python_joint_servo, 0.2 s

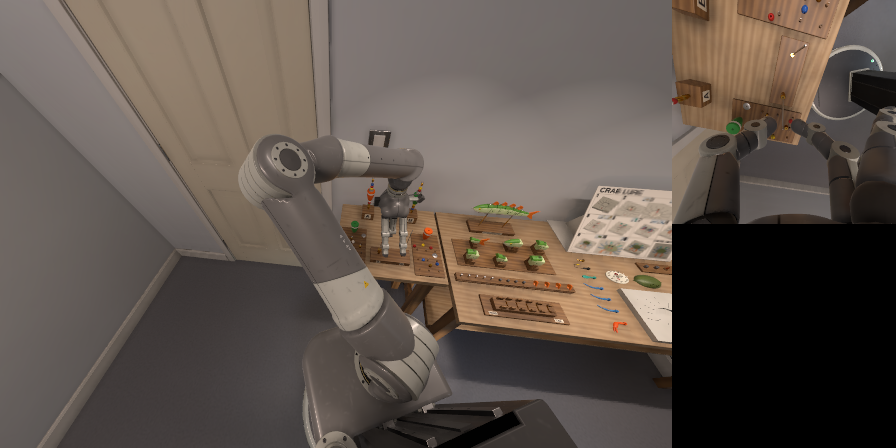R joints -35 50 -81 119 34 77 98, 463 -199 211, 0 0 -100, -97 23 0, 19, tips 0 -22 176, 30 122 160, 0 20 177, -30 122 159. Torso joints 822. Camera 13 134 866, 61 -18 -77, -29 -96 0
arm.servo_j([-0.617, 0.871, -1.419, 2.084, 0.599, 1.351, 1.717])
arm.gripper.move(0.019)
arm.move_thumb(0.000, -0.022, 0.176)
arm.move_index(0.030, 0.122, 0.160)
arm.move_middle(0.000, 0.020, 0.177)
arm.move_ring(-0.030, 0.122, 0.159)
torso.move(0.822)

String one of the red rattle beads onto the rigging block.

arm.servo_j([-0.621, 0.866, -1.427, 2.083, 0.589, 1.357, 1.719])
arm.move_index(0.030, 0.125, 0.156)
arm.move_middle(0.000, 0.019, 0.177)
arm.move_ring(-0.030, 0.125, 0.157)
